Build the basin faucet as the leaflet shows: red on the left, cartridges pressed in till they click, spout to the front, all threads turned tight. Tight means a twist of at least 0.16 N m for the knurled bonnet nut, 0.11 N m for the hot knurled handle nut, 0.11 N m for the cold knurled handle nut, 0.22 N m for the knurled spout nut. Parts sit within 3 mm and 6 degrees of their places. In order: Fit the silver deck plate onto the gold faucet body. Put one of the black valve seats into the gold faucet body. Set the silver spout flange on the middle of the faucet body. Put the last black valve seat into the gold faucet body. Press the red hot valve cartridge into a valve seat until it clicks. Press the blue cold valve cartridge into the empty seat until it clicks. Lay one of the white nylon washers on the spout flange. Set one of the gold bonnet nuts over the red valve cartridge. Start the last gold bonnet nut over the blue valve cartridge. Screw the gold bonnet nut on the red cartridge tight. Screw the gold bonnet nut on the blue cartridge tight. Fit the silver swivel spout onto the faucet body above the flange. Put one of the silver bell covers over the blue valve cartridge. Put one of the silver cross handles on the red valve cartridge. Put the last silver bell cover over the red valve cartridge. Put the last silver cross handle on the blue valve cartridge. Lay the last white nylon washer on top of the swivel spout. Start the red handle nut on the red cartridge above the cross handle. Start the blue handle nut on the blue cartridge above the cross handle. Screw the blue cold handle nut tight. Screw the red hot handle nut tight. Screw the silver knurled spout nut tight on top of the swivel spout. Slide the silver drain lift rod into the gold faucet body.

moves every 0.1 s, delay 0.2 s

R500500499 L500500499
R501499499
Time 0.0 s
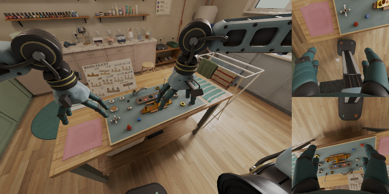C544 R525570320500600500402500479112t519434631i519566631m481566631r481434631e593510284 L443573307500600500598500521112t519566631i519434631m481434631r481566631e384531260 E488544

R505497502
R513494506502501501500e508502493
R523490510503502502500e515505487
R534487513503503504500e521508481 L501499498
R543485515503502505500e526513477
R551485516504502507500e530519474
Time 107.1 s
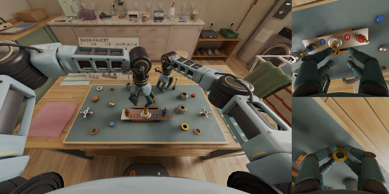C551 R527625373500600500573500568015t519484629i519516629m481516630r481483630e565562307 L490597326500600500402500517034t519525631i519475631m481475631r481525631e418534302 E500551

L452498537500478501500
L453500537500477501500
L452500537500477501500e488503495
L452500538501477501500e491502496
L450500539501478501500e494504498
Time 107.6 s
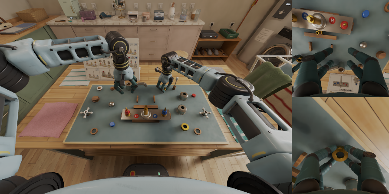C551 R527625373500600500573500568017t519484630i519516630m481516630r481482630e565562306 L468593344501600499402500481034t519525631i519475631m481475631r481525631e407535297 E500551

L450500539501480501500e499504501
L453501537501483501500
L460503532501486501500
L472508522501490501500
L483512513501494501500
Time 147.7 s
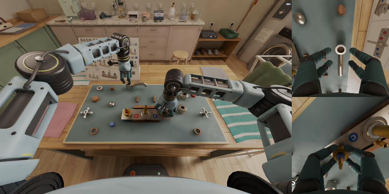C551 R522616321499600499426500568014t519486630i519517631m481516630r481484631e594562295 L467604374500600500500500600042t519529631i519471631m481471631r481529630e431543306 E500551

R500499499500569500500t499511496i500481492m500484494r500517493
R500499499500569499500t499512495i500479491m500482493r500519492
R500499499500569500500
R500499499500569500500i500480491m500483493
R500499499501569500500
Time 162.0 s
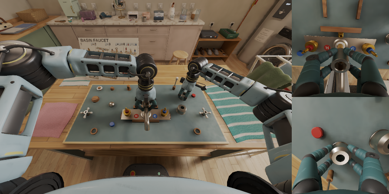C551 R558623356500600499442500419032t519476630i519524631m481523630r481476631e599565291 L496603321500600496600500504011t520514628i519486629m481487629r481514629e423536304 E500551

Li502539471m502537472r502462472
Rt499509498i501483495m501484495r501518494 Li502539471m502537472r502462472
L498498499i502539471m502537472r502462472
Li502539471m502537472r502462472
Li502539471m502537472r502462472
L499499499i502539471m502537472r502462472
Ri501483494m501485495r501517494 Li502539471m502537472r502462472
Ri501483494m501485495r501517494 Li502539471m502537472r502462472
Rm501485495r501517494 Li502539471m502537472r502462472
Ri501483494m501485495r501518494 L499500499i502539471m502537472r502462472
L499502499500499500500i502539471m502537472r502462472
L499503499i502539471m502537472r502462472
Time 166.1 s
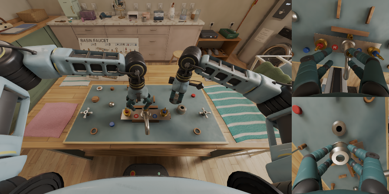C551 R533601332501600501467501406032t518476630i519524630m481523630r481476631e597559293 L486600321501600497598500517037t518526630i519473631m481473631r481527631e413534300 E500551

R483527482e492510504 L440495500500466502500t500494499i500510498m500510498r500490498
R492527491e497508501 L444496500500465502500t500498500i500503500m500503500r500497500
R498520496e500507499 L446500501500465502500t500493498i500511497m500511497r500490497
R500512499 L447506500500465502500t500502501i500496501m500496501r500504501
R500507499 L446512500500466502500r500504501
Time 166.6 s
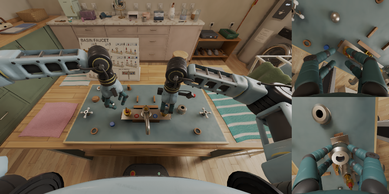C551 R522606321501600500478500402032t518476630i519524630m481523630r481476631e593561296 L459597322501600498580500560022t518520630i519482630m481482630r481519630e392533287 E500551

L446517500500466502500
L445520500501465502500
L443522501501465502500
L442523500501468501500
L444522500501472501500
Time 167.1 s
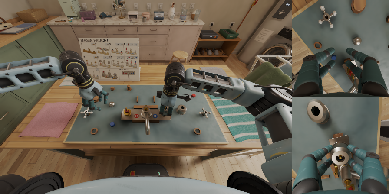C551 R522610321501600500478500402032t518476630i519524630m481523630r481476631e594563296 L434603323501600499535501594027t518522631i519478631m481478631r481522631e377541270 E500551

L452520500501479501500
L465517500500486502500
L478514499500492502500
L489510499
L496506499
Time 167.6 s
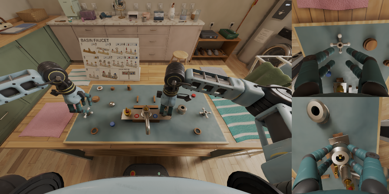C551 R522610321501600500478500402032t518476630i519524630m481523630r481476631e594563296 L415611324501600500503500600027t518522631i519478631m481478631r481522631e373547260 E500551

hold
hold
hold
hold
hold
hold
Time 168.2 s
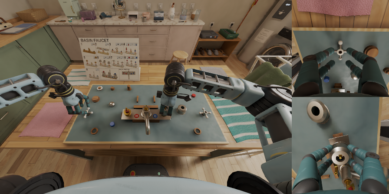C551 R522610321501600500478500402032t518476630i519524630m481523630r481476631e594563296 L412614324500600500500500600028t518522631i519478631m481478631r481522631e372548259 E500551

R502499499 L502499499
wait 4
R501501499 L501507499
R501503499 L500515498
R501504499 L500520498
R501504499 L500520498t500495500i500505500m500505500r500496500
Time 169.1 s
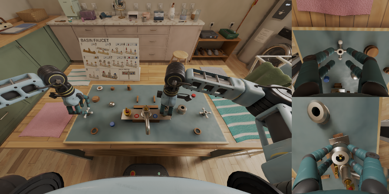C551 R522610321501600500478500402032t518476630i519524630m481523630r481476631e594563296 L412615324500600500500500600028t518522631i519478631m481478631r481522631e372548260 E500551

R501506499 L501516499
R501508498 L501511499t500495500r500496500
R501512498 Lt500495500i500505500m500505500r500496500
R500515499 Lt500495500i500505500m500505500r500496500
R500514499 Lt500495500r500496500
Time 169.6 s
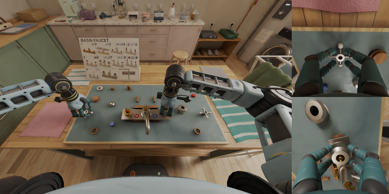C551 R522613321501600500478500402032t518476630i519524630m481523630r481476631e594564295 L412622324500600500500500600018t518517631i519482631m481482631r481518631e373550260 E500551

R501510499 Lt500495500i500505500m500505500r500496500
R501505499 Lt500495500i500505500m500505500r500496500
Lt500495500r500496500
Lt500500499i500499500m500505500r500496500
Ri501483495m501484495r501519494 Lt500498499i500501499m500501500r500499500
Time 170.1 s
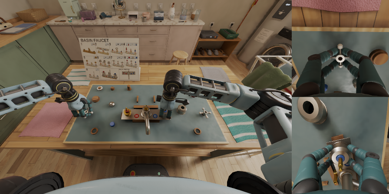C551 R522618321501600500478500402032t518476630i519524630m481523630r481476631e594566295 L412623324500600500500500600006t518511631i519488631m481488631r481513631e373550260 E500551

Ri501483495m501484495r501519494 Lt500494497i500510496m500508496r500493497
Ri501483495m501484495r501519494 Lt500488495i500518492m500515492r500485493
Ri501483495m501484495r501519494 Lt500485494i500522489m500521489r500480490
Ri501483495m501484495r501519494 Lm500519490
Ri501483495m501484495r501519494
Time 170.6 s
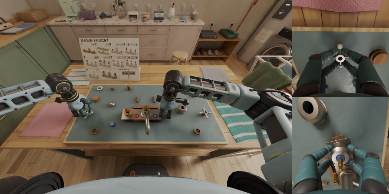C551 R522618321501600500478500402032t518476630i519524630m481523630r481476631e594566295 L412623324500600500500500600003t518509631i519489631m481491631r481511631e373550260 E500551

Ri501483495m501484495r501519494
Rt500505499i501491498m501492498r501510498
Rt500501500i500499500m500501500r500500499
Rt500498500i500502500m500502500r500498500
Rt500496500i500504500m500504500r500496500
Rt500493500i500506500m500506500r500494500
Rt500493500i500507500m500507500r500493500
Rt500496500i500504500m500505500r500496500
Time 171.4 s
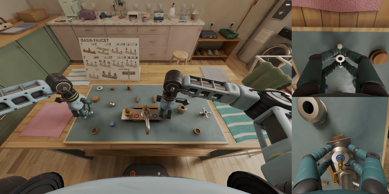C551 R522618321501600500478500402038t518473631i519527631m481527631r481473631e594566295 L412623324500600500500500600002t518508631i519490631m481492630r481510630e373550260 E500551

hold
R501496499
R501488499
R505477501
R514467503
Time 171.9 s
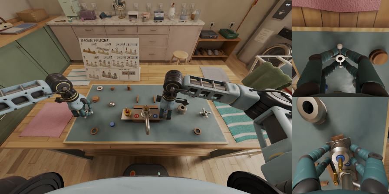C551 R522617321501600500478500402048t518468631i519532631m481532631r481468631e594566295 L412623324500600500500500600002t518508631i519490631m481492630r481510630e373550260 E500551

R525460507500499500500t500497500i500503500m500503500r500497500
R535456510500498500500
R542468512
R546493513500498500500
R545517513
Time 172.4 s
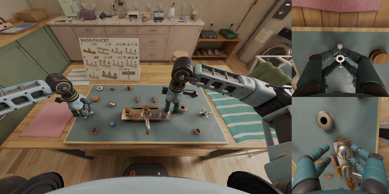C551 R531602324500600500479500402052t518466631i519534631m481534631r481466631e601559291 L412623324500600500500500600002t518508631i519490631m481492630r481510630e373550260 E500551

R540531512500498500500
R532532509
R522527505500499499500
R513519502
R506511501
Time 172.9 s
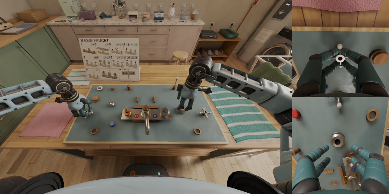C551 R547610330500600500482500402053t518465631i519534631m481535630r481465631e608561283 L412623324500600500500500600002t518508631i519490631m481492630r481510630e372550260 E500551

R503506500
R501503499
hold
hold
hold
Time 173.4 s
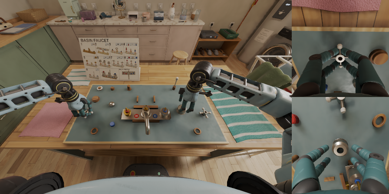C551 R550614330501600500482500402053t518465631i519534631m481535630r481465631e609562282 L412623324500600500500500600002t518508631i519490631m481492630r481510630e373550260 E500551

R500507499
R500515500
R501521500
R501521499t500506500i500494500m500494500r500506500
R501517499t500501500i500498500m500498500r500502500
R500511499t500507500i500489499m500489499r500511499
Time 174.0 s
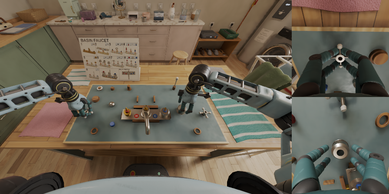C551 R550619330501600499482500402053t518465631i519534631m481535630r481465631e609564282 L412623324500600500500500600002t518508631i519490631m481492630r481510630e373550260 E500551

Ri500495500m500495500r500505500
hold
Rt500504501i500496501m500497501r500504501
Rt500501500i500499500m500499500r500501500
R501500499t500506499i500489498m500489498r500511498
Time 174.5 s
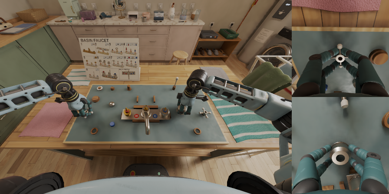C551 R550623330501600500482500402038t518473631i519527631m481527631r481473631e609565282 L412623324500600500500500600002t518508631i519490631m481492630r481510630e373550260 E500551

Rt500512496i500481494m500481494r500519494
Rt500516495i500476491m500476492r500524491
hold
Rt500513496i500478492
Rr500522492
Ri500479492
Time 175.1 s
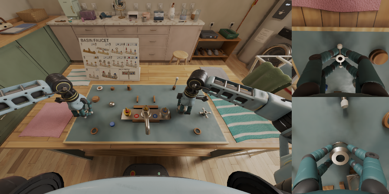C551 R550623330501600500482500402031t519476630i519523630m481524630r481476630e609565282 L412623324500600500500500600002t518508631i519490631m481492630r481510630e373550260 E500551

hold
R500496499
R498490499
R494481498
R487471497
R478462496500499500500
R470454496500498500500e484484521
R463453495500498500500e478484525 Le501496501
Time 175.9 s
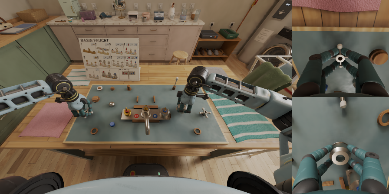C551 R547616330501600500482500402031t519476630i519523630m481524630r481476630e607563284 L412623324500600500500500600002t518508631i519490631m481492630r481510630e372550260 E500551

R456456494500498500500
R449465493500497500500
R443475492
R439484492500497501500e454487530
R437492492500497501500e451485527
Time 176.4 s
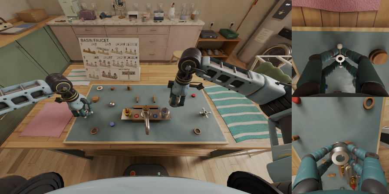C551 R529599328501600500485500401031t519476630i519523630m481524630r481476630e594557296 L412623324500600500500500600002t518508631i519490631m481492630r481510630e373549261 E500551

R437497492500497501500e450488523
R436499491500497501500e446492520
R436500491500497501500
R436502491500497501500
R437504492501498501500
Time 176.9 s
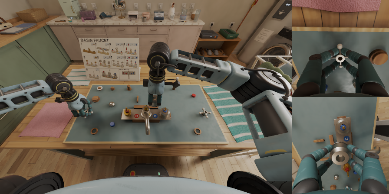C551 R505596325501600500489500401031t519476630i519523630m481524630r481476630e577553305 L412623324500600500500500600002t518508631i519490631m481492630r481510630e373549261 E500551

R438508492501498501500
R447516493
R461527494
R478532496
R491529498
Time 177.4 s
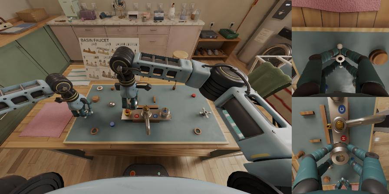C551 R476599322502600499492499400031t519476630i519523630m481524630r481476630e549553308 L412623324500600500500500600002t518508631i519490631m481492630r481510630e373549261 E500551

R498521500
R501513499501499501500
R501507499
hold
hold
